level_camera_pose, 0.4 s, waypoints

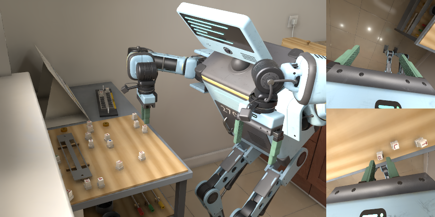R -53 624 1198, -1 100 -1, -32 1 95, 31. L 261 468 743, 0 100 0, -57 0 82, 110. Base. Camera 697, 1 43 90, 100 -3 0
R487656550499600499468501595031 L565617436500600500443500582110 B500500500

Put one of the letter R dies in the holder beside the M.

R486664549499600499468501595031
